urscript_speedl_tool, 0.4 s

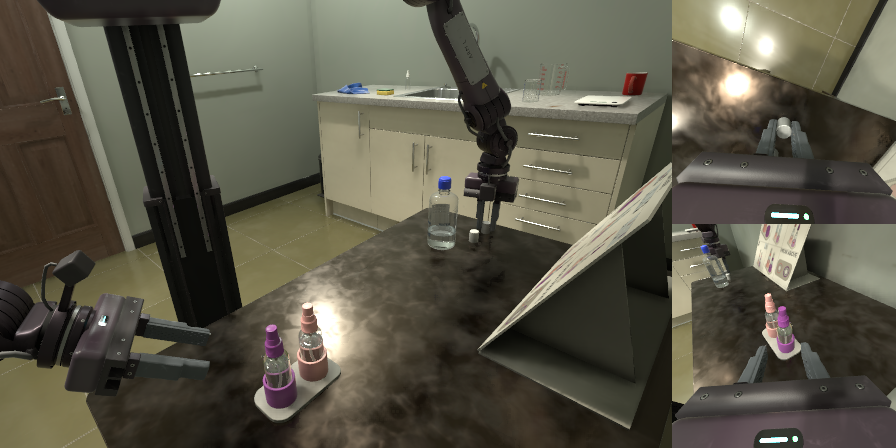R -186 325 356, 85 47 25, 28 0 -96, 48. L 343 415 850, -1 100 0, 86 0 -52, 20. Base. Camera 436, -2 42 91, 100 6 0

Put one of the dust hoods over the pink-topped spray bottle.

speedl(in_tool([0.000, 0.000, 0.000, 0.00, 0.00, 0.00]), a=5) # right
rq_move(144) # right
speedl(in_tool([-0.010, 0.009, -0.056, -0.01, 0.01, 0.00]), a=5) # left
rq_move(228) # left
set_base([0.000, 0.000, 0.000])
